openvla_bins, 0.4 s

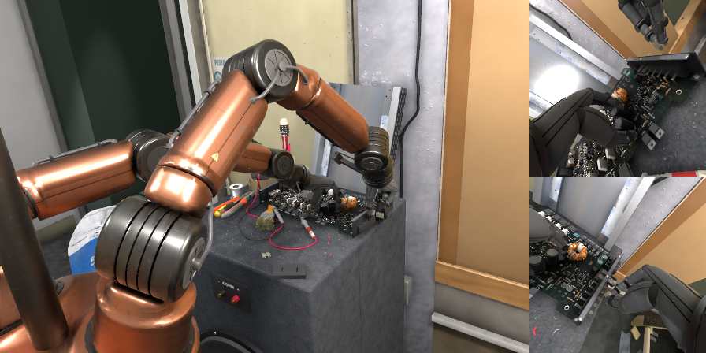R 252 78 1084, -17 85 50, 76 -21 62, 0, tips 14 32 105, 14 45 105, 5 38 53, -8 36 47. L 162 80 1186, 26 84 48, -79 47 -40, 40, tips 13 -12 104, 19 -64 105, 5 -66 105, -8 -36 47. Camera 579, -10 -92 -39

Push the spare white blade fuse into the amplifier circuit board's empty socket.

94 144 104 129 127 127 0 127 128 128 128 128 128 128 128 128 128 128 128 128 128 128 128 128 128 79 128 128 128 128 128 128 128 128 128 128 128 128
